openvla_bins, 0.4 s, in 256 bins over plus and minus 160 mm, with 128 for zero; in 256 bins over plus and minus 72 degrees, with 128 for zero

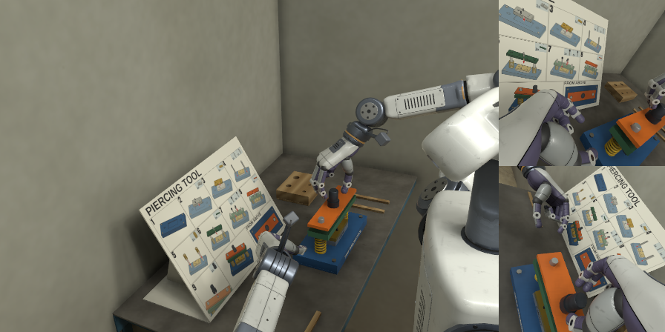R 218 64 1290, 7 89 45, -97 15 -16, 40, tips 15 19 124, 24 74 125, 7 75 125, -10 41 66, -21 39 59. L 102 186 1184, 63 13 77, 72 27 -64, 26, tips 15 -18 124, 15 -75 125, 6 -43 74, -10 -40 66, -21 -39 60. Base. Camera 1632, -6 -89 -45

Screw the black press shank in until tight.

127 119 124 128 128 128 108 128 128 128 128 128 128 128 128 128 128 128 128 128 128 128 128 128 128 128 128 128 70 128 128 128 128 128 128 128 128 128 128 128 128 128 128 128 128 128 128
